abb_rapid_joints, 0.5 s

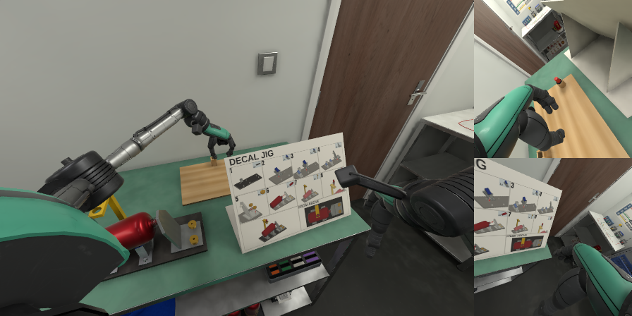R joints 38 23 -38 128 18 -112 48, 422 -72 237, 0 0 -100, 100 0 0, 96, tips 15 -12 123, 21 106 124, 4 106 125, -13 107 122, -28 104 102. L joints 52 53 -36 64 86 -70 -47, 577 400 159, 1 0 -100, -74 67 0, 37, tips 15 -21 124, 24 -73 125, 7 -73 126, -10 -40 66, -21 -39 59. Torso joints 333. Base. Head 30 34. Camera 94 47 584, 69 41 -60, 50 -87 -2
T_ROB_R: MoveAbsJ [37.9,22.5,-38.1,128.5,17.8,-111.8,47.6], vmax, fine, tool0;
T_ROB_R: g_MoveTo 96.0;
T_ROB_R: Set_thumb [15.0,-12.1,123.1];
T_ROB_R: Set_index [21.1,105.6,124.2];
T_ROB_R: Set_middle [4.0,106.3,125.3];
T_ROB_R: Set_ring [-12.5,106.7,121.6];
T_ROB_R: Set_little [-28.1,104.4,102.2];
T_ROB_L: MoveAbsJ [52.5,52.5,-35.7,63.9,86.1,-70.1,-47.0], vmax, fine, tool0;
T_ROB_L: g_MoveTo 36.9;
T_ROB_L: Set_thumb [15.3,-20.8,124.2];
T_ROB_L: Set_index [23.6,-72.6,125.5];
T_ROB_L: Set_middle [6.6,-72.6,125.5];
T_ROB_L: Set_ring [-10.1,-40.4,65.8];
T_ROB_L: Set_little [-21.4,-38.9,59.4];
Set_torso [332.6];
Set_base [0.0,0.0,0.0];
Set_head [29.8,34.4];

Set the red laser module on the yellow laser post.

T_ROB_R: MoveAbsJ [38.0,22.4,-38.3,128.8,17.6,-112.1,47.7], vmax, fine, tool0;
T_ROB_R: Set_thumb [14.9,-12.0,123.1];
T_ROB_L: MoveAbsJ [52.1,52.9,-35.6,64.5,86.4,-70.0,-46.9], vmax, fine, tool0;
T_ROB_L: Set_thumb [16.0,-20.4,124.1];
T_ROB_L: Set_index [24.1,-72.9,125.4];
T_ROB_L: Set_middle [6.6,-73.0,125.1];
T_ROB_L: Set_ring [-10.1,-40.2,65.1];
T_ROB_L: Set_little [-20.9,-38.9,59.0];
Set_base [57.7,-55.4,-2.8];
